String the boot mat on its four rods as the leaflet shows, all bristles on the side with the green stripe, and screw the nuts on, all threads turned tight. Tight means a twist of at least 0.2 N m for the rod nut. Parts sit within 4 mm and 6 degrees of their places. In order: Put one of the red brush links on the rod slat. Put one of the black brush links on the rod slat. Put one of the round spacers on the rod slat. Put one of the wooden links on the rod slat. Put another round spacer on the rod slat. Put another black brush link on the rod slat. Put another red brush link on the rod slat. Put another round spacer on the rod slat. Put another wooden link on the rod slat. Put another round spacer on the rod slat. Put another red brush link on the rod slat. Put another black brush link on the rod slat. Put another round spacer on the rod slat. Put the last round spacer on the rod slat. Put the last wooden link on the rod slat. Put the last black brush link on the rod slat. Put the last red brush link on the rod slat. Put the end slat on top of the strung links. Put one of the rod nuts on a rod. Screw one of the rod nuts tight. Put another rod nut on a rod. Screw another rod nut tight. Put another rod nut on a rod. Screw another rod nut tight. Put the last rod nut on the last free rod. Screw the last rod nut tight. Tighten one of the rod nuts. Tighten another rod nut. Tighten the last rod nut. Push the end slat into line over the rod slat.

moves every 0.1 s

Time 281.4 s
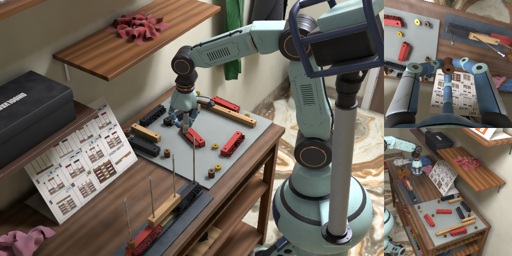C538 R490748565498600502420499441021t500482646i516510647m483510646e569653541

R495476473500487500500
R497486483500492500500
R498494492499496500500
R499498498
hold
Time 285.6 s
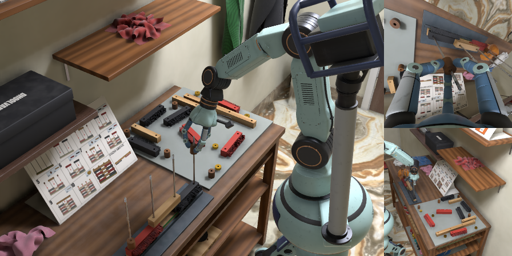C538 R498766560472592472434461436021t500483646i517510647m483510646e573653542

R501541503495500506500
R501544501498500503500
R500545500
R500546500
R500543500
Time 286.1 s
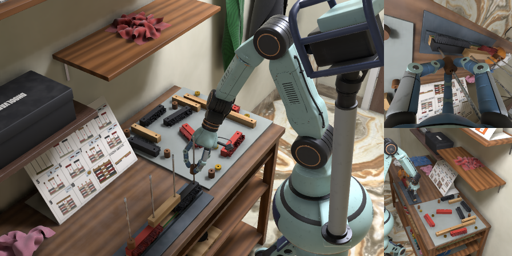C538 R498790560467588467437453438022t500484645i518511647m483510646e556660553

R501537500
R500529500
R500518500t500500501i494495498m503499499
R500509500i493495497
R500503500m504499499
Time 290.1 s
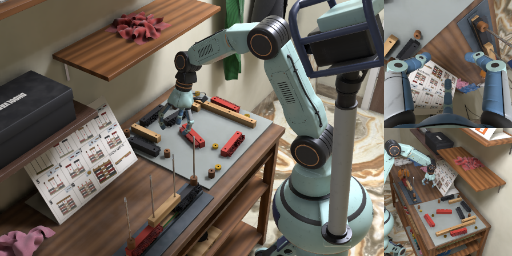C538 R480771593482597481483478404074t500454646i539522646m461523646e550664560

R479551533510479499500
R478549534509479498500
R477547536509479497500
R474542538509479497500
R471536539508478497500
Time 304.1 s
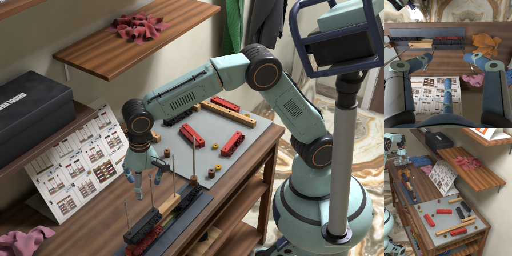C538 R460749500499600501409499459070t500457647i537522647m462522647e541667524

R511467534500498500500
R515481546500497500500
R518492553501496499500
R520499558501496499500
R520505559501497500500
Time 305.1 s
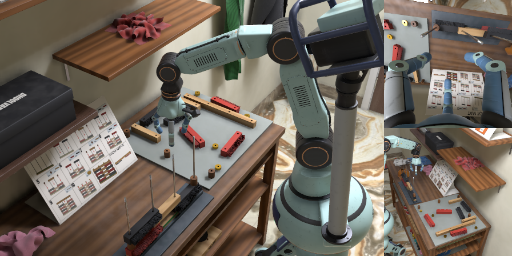C538 R479749556499600500415499448074t500455647i539522647m461523647e561656541

R520520555501496500500
R520520555501496500500
R521521555501496500500
R520522555502497500500
R520522555502497499500
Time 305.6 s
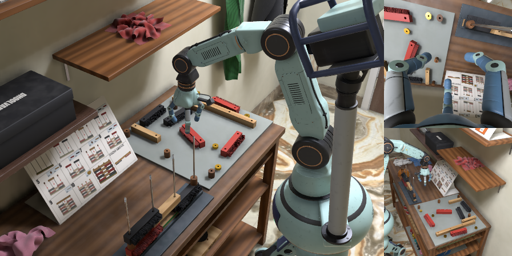C538 R492761589499600500419499442074t500455647i539522647m461523647e560657549

R520521555501496499500
R520522554501496500500
R520522554501497500500
R520522555501497500500
R521522556501496500500
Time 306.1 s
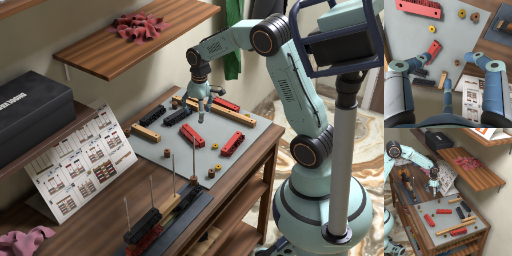C538 R503773619499600500423499436074t500455647i539522647m461523647e555663563

R521521556501496499500
R520521556501497499500
R520521555501497500500
R521521556501496500500
R521520556501496500500
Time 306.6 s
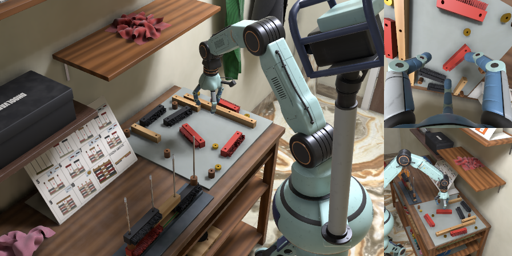C538 R514783647499600500428499431074t500455647i539522647m461523647e552674583

R521520555501496500500
R520519556501496500500
R520520556501497500500
R520521556501497500500
R520520555501496500500
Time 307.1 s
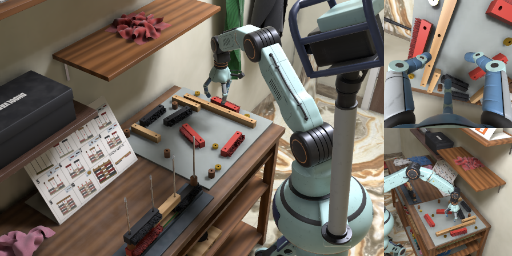C538 R526793677499600499432499426074t500455647i539522647m461523647e555692605

R519519552501496500500
R516518545501497500500
R512514533
R507508520501499500500
R502503509
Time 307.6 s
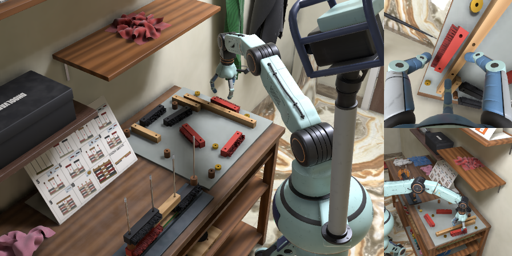C538 R534801698499600499436499423074t500455647i539522647m461523647e559715619

R500501502
hold
R500500500
hold
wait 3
R500508499
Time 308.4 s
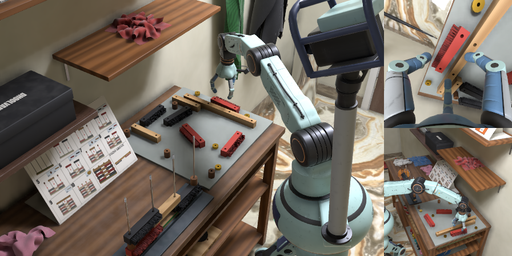C538 R534802699499600500436500423074t500455647i539522647m461523647e559715619

R500516499
R500523499500501499500
R500526499
R500523499
R500516500
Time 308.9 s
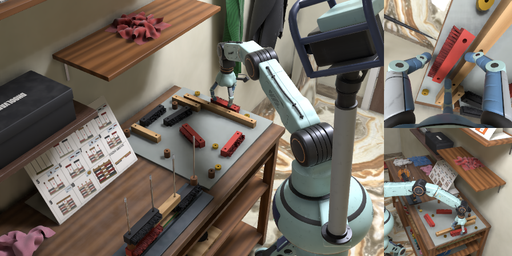C538 R534813698500600500436500423074t500455647i539522647m461523647e558721620

R502509502
R504503505
R506501507
R506501507
R505500506
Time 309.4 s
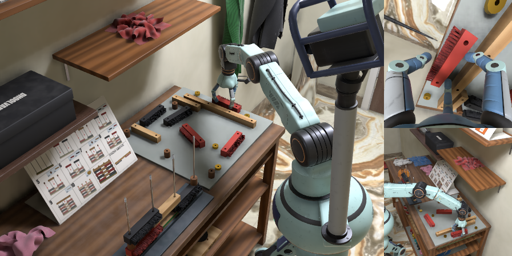C538 R536816700500600500436500423074t500455647i539523647m461523647e560725622

R505499506
R504499504
hold
R500499500
hold
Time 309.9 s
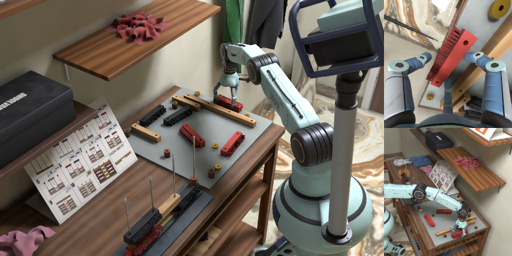C538 R537815703500600500436500423074t500455647i539523647m461523647e561727623

hold
hold
R500495500
R499489500
R499484499
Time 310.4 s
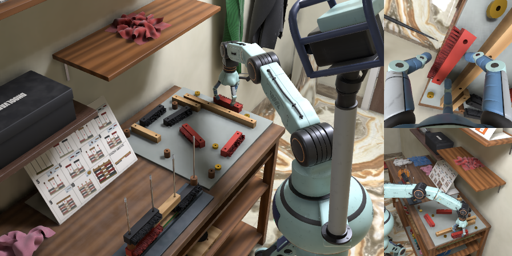C538 R537813703500600500436500423074t500455647i539523647m461523647e561725623

R499482498
R499484499
R499489499
R499493499
hold
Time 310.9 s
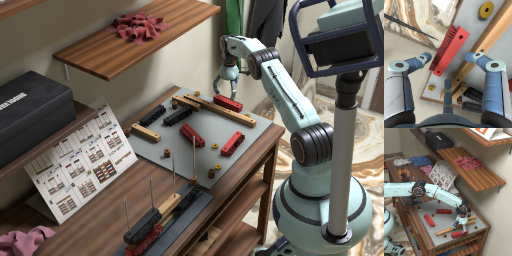C538 R537805702500600500436500423074t500455647i539523647m461523647e561720621

R500500500
hold
hold
hold
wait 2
R500504500
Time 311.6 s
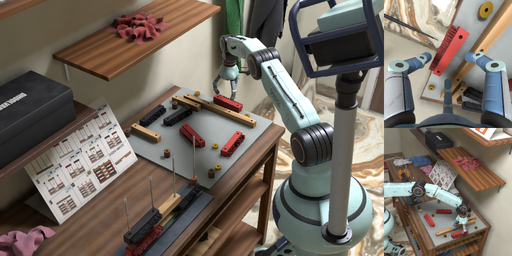C538 R537806702500600500436500423074t500455647i539523647m461523647e561720621

R500510500
R500517500
R500522500
R500523500501501500500
R500521500
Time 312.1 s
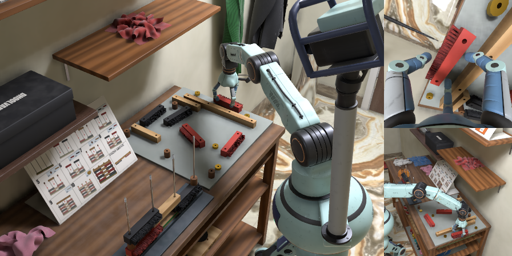C538 R537815702500600500435500424074t500455647i539523647m461523647e560725622

R500515500
R500509500
R500503500
hold
hold
Rt500511500i490494500m511494500
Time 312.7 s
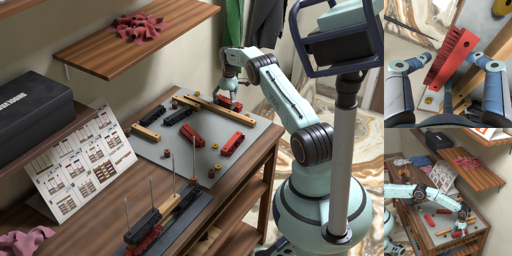C538 R537819702500600501435501424074t500455647i539523647m461523647e560727623

Rt500504499i496497499m504498499
Rt500504500i497498500m503498500
Rt500505500i495497500m505497500
Rt500505500i496498500m504497500
Rt500502500i496498500m505497500
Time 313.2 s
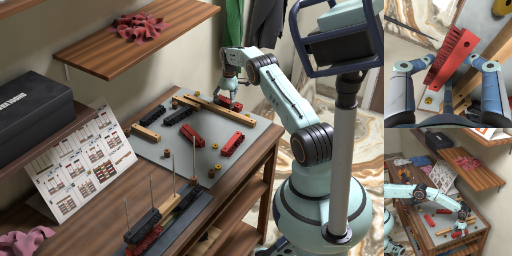C538 R537819702500600501435501424058t500463647i532519647m468519647e560727623

Rt500503499i497498499m503498499
Rt500507498i494495498m507495498
Rt500509497i492494497m508494497
Rt500510498i492493498
Rt500510498m506494498
Rt500509498i495494498
Rm504493499
Ri496493499
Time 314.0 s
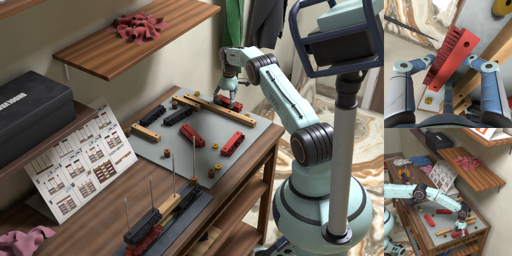C538 R537819702500600501435501424053t500463647i528518646m472518646e560727623

Ri494495498m506495498
hold
hold
R500493500
R500484499
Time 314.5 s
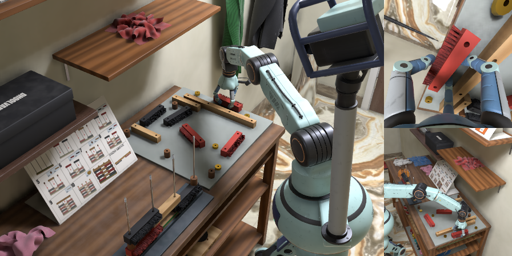C538 R537817702500600501435501424051t500463647i527518646m473518646e560727623

R499471492500502500500
R498461483499505500500
R495458471499509500500
R493461460500512500500
R491464452500514500500i496493499m504493499
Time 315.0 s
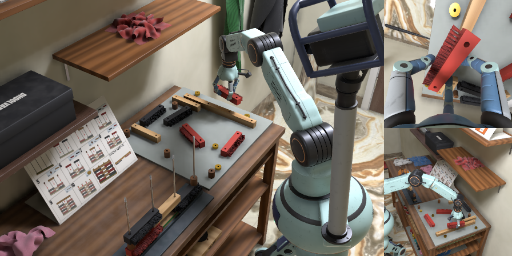C538 R535799690500600501426501433051t500463647i527518646m473518646e559702613

R490469447499514500500
R491473445499514499500
R490475445499514499500
R490477444498514500500
R490479443498514500500
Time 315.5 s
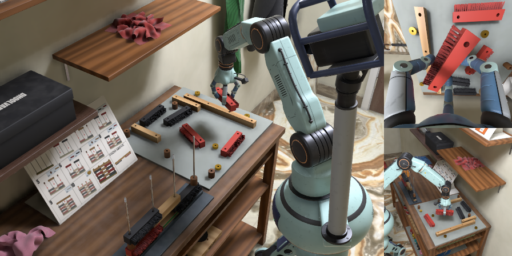C538 R530784660500600501411501455051t500463647i527518646m473518646e558676590

R490480443499515499500
R490480443499515499500
R489480442499514500500
R489481442499514500500
R489481441498514499500
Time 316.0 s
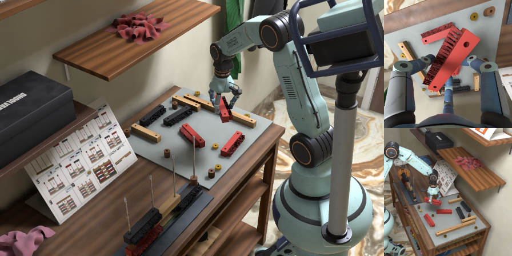C538 R524772624501600501401501484051t500463647i527518646m473518646e562661566

R489481443498514499500
R489481443499514500500
R489481442499515500500
R489480441499515500500
R489480441498514499500i497493498m503493498
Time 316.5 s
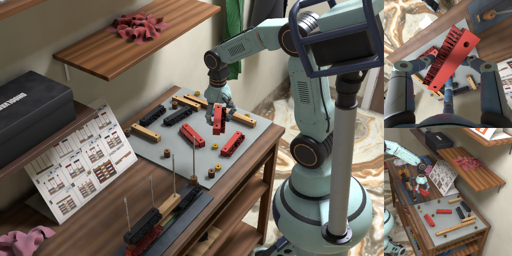C538 R518761593502600501401502512051t500463647i527518646m473518646e572653545

R489480442498514499500
R487479442499515500500
R487479443499514500500
R488480443498514500500
R487480442498515499500
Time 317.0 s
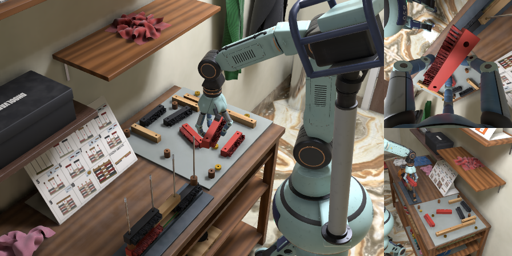C538 R512750561502600500408502539051t500463647i527517646m473517646e585651536

R486480443499514499500
R486481447499513500500
R488483452499512500500
R491488466499509500500
R493493478498505500500
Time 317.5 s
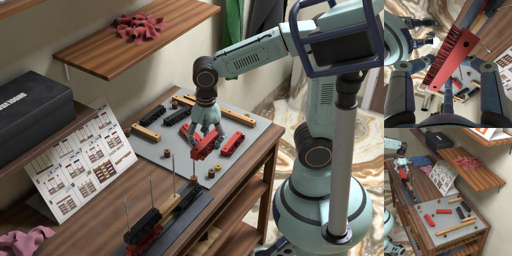C538 R507742537503600500418502557051t500463647i527517646m473517646e588650537

R496497490498502500500
hold
hold
hold
hold
Ri498493498m502493498
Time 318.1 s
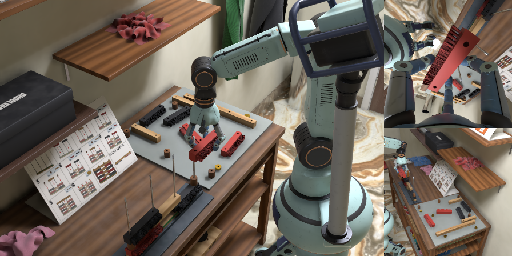C538 R506742536503600498418503558051t500463647i527517646m473517646e587651538

hold
hold
R497500502
R493501505i495496499m505496499
R486502509
